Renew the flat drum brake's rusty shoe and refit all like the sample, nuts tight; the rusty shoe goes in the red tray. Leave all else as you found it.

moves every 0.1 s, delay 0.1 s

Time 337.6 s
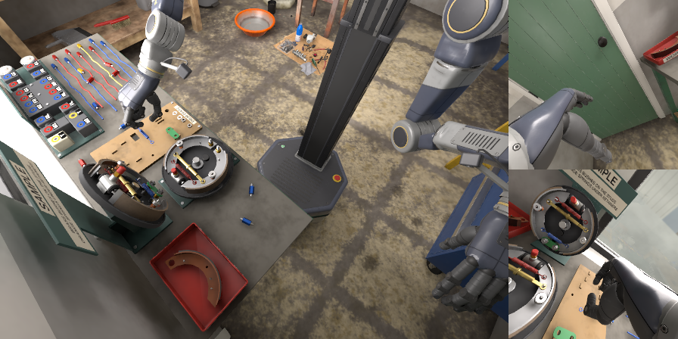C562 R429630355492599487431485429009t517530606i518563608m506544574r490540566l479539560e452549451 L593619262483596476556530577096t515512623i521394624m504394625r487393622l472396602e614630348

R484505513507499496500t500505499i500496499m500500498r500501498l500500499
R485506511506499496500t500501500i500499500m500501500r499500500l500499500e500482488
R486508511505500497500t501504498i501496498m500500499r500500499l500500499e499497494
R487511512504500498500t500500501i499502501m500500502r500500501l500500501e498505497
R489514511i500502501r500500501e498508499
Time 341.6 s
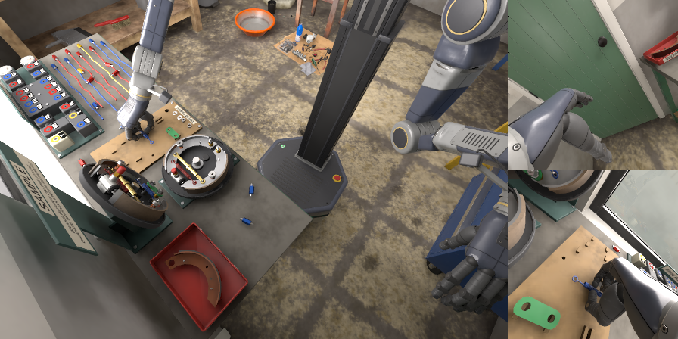C562 R413661367500600500431500428000t518536605i519556607m507544571r490540563l479539557e450562446 L593619262483596476556529577096t515512623i521394624m504394625r487393622l472396602e614630348

R501493500m500500497r500500497l500500498
R501488500
R501484501m500500497r500501497l500500498e499485499
R503478500e500479500
R506471498i501493496m500500497l500501498e501474501
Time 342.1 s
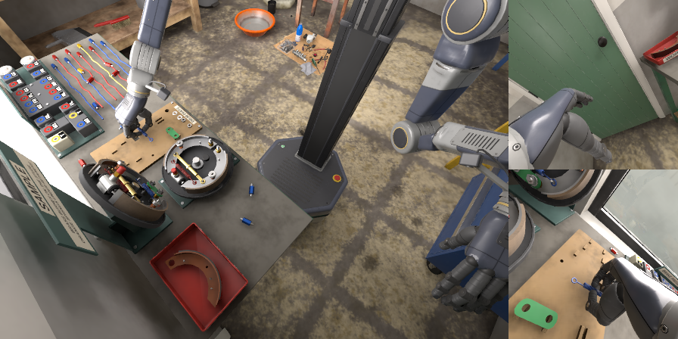C562 R413656367500600500431500428000t518536606i519556608m507544566r490540559l479539554e450558446 L593619262483596476556529577096t515512623i521394624m504394625r487393622l472396602e614630348

R513466495e502474501
R523463491m500501498r499501499e504475505
R534467487e503483503
R543476483r500501499l500501499e501494500
R548487480e497505493
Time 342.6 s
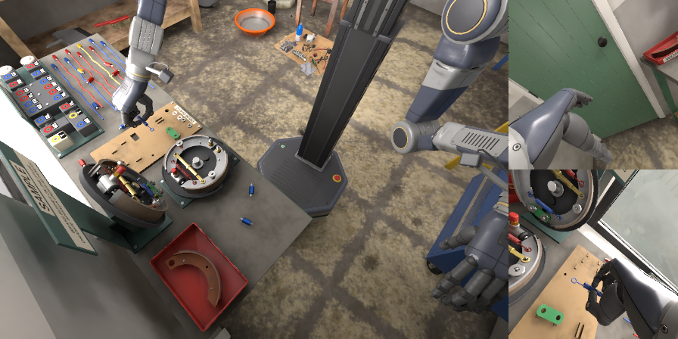C562 R423639363500600500430500428000t518536606i519556608m507545563r490541557l478540552e451546448 L593619262483596476556529577096t515512623i521394624m504394625r487393622l472396602e614630348

R550495479e494512487
R550498479t501505498r500502499l500501500e493516480
R551500480e492516477
R550501480e492516471
R547501480e493518467
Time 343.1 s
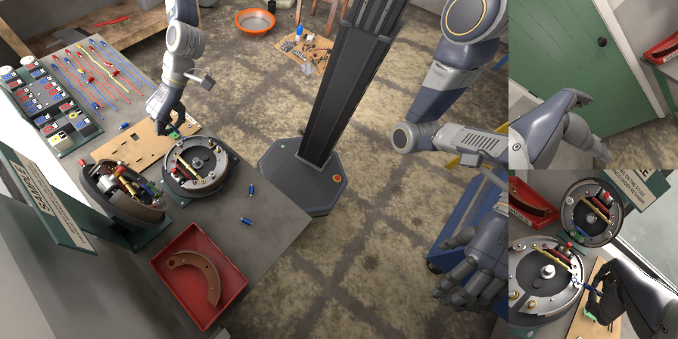C562 R450636352500600500430500428000t518536606i519556608m507545563r490543556l478542551e448552441 L593619262483596476556529577096t515512623i521394624m504394625r487393622l472396602e614630348

R541505484e496518467
R533509488e498516470
R523512492
R512513496
R504510499
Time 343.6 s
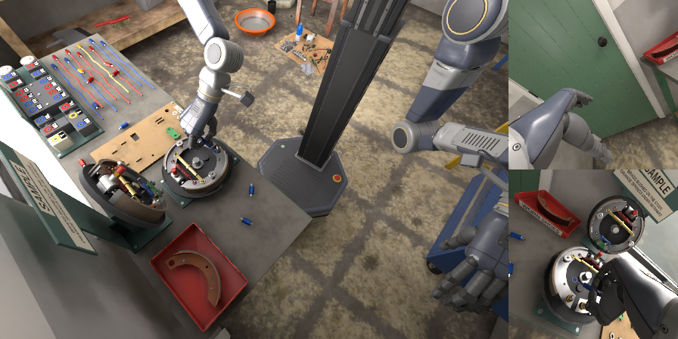C562 R470639344500600500430500428000t518536606i519556608m507545563r490544556l478542551e447561425 L593619261483596476556529578096t515512623i521394624m504394625r487393622l472396602e614630348

hold
hold
hold
R501500501
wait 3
R500504501497500500500
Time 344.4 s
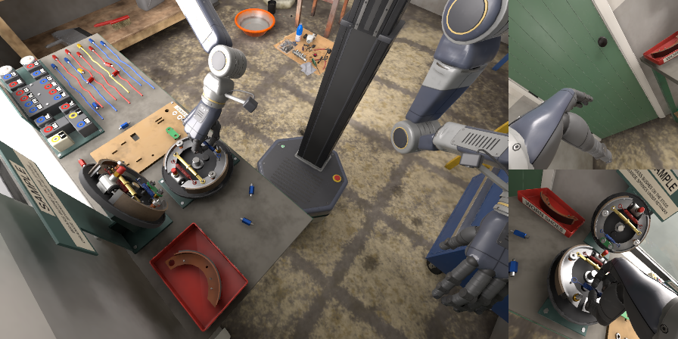C562 R471642344500600500431500428000t518536606i519556608m507545563r490544556l478542551e447564424 L593619262483596476556529577096t515512623i521394624m504394625r487393622l472396602e614630348

R499508501495501501500
R500507501496501501500
R500504500
R500503501499500500500
R501502501
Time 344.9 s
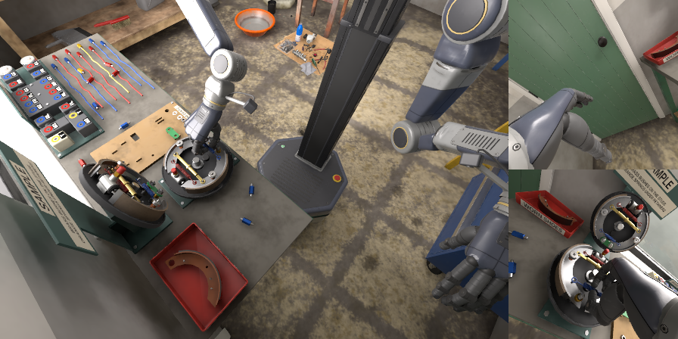C562 R470645343499600495430496429000t518536606i519556608m507545563r490544556l478542551e447568426 L593619262483596476556529577096t515512623i521394624m504394625r487393622l472396602e614630348

R501502501
R501503500
R500503500
R501503501
R501504501
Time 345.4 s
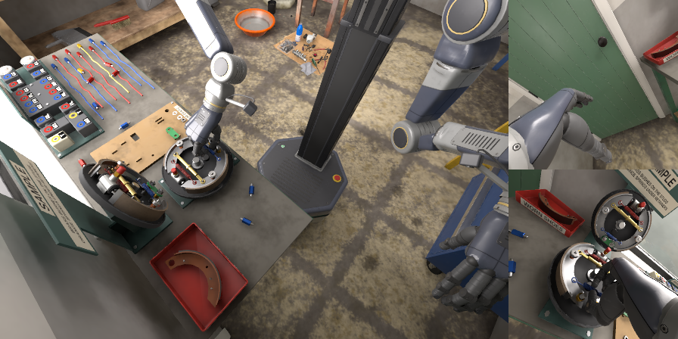C562 R470647343499600494430496429000t518536606i519556608m507545563r490544556l478542551e448569427 L593619262483596476556529577096t515512623i521394624m504394625r487393622l472396602e614630348

R500503501
R500502501
hold
hold
hold
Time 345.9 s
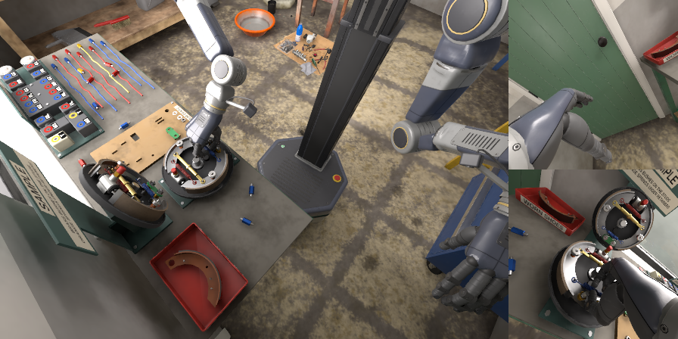C562 R470649343499600494430495429000t518536606i519556608m507545563r490544556l478542551e448571427 L593619262483596476556529577096t515512623i521394624m504394625r487393622l472396602e614630348

Rt500503499i500496498
Rt500500499i500499500
Rt500498500i500502500
Rt500497501i500503500
Rt500496500i500504499
Ri500504500
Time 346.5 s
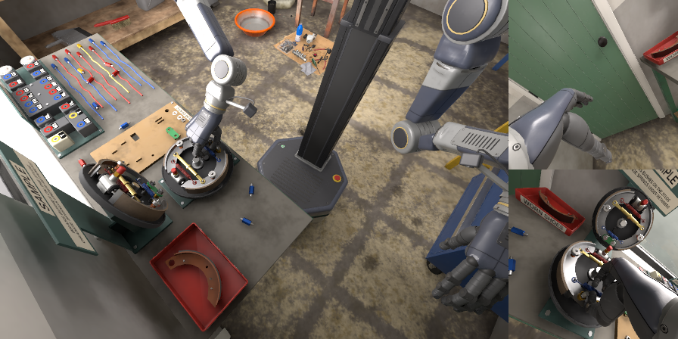C562 R470649343499600494430496429002t518534606i519558608m507545563r490544556l478542551e448571427 L593619262483596476556529577096t515512623i521394624m504394625r487393622l472396602e614630348

Rt500499500i499504500m500499505r500498504l501498502
Rm500498507r500499503l500499503
Rm500499507r500499503l500499502
R500499500i500502500r500500502l500500502
R500494500i500502500e499494498
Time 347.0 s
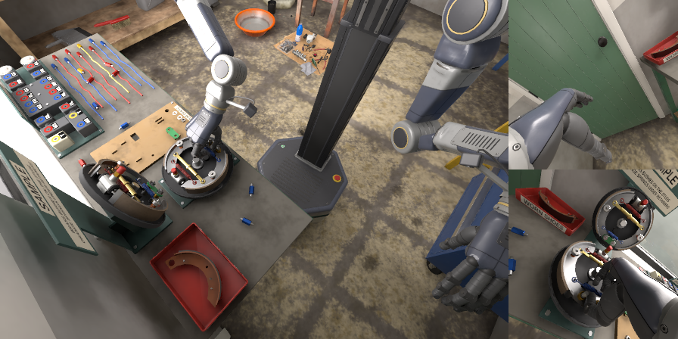C562 R470649344499600494430495429006t518531607i518562608m507543569r490542559l478541554e448571427 L593619262483596476556530577096t515512623i521394624m504394625r487393622l472396602e614630348

R500487501r500500502e498488499
R496482504m500500501r500500502l500500502e498483504
R489478510i500499500m500500502
R478480518i500499500m500500503r500500502
R467488526502499500500l500500502
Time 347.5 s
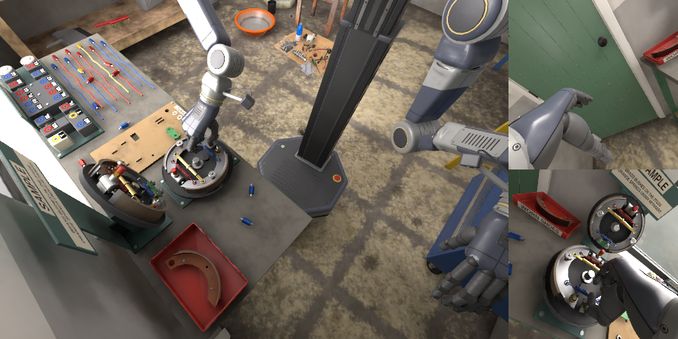C562 R468641345499600494430495429007t518531607i518563608m507543571r490542562l478540556e447564430 L593619261483596476556529577096t515512623i521394624m504394625r487393622l472396602e614630348

R459496531503499499500r499500502e507471536
R457500532503500499500m500500501e509473532
R459506531502500500500r500500502l501500501e509480527
R463515528502500500500r500499501
R471522523l501499501
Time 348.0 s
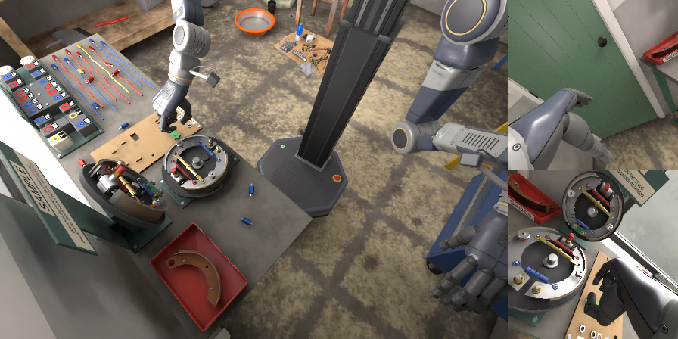C562 R447640360500600499430499428007t518531607i518563608m507543574r490542564l478540558e450550448 L593619262483596476556529577096t515512623i521394624m504394625r487393622l472396602e614630348

R482526515r500499501
R491524508
R497519503r500499501
R500511501l500500501
hold
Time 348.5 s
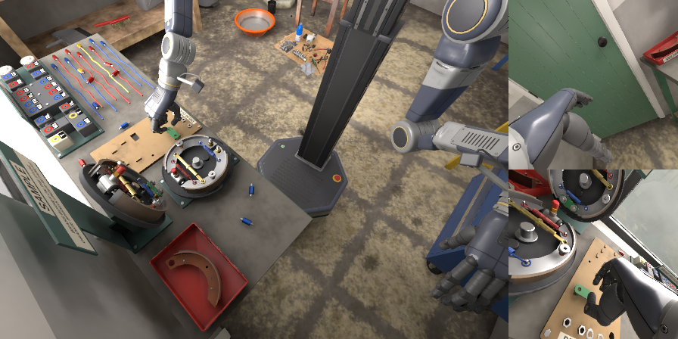C562 R437652368500600500430500428006t518532607i518563608m507543574r490541566l479539559e452557453 L593619262483596476556529577096t515512623i521394624m504394625r487393622l472396602e614630348

hold
hold
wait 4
R500507500500499500500t499494501i499505500
R500513500500498500500e499509497
R500512501t499495500e499508496
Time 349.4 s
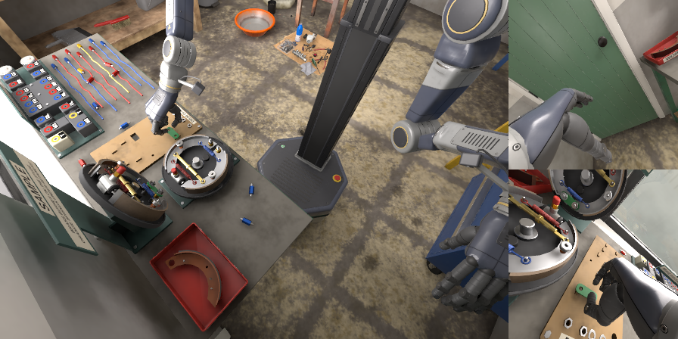C562 R437654367500600500431500428008t518531607i518564608m507543574r490540566l478539560e452560453 L593619262483596476556529577096t515512623i521394624m504394625r487393622l472396602e614630348

R501509501t500498499
R501506500
R500505500
hold
hold
